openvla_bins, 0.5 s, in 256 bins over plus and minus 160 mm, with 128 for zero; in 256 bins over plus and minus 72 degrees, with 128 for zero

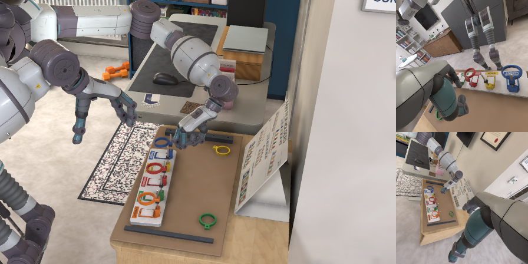R -239 -11 1287, -3 83 55, 75 -35 57, 119, tips 21 -14 152, 30 130 154, 6 130 155. L -31 57 1855, -7 86 51, 83 -24 50, 12, tips 24 -36 133, 26 -81 135, 9 -54 93. Camera 1230, 3 -83 -55

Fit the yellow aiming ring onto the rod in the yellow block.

128 128 128 128 128 128 255 128 128 128 128 128 128 128 128 128 177 74 213 126 176 158 25 128 128 128 128 128 128 128 128 128
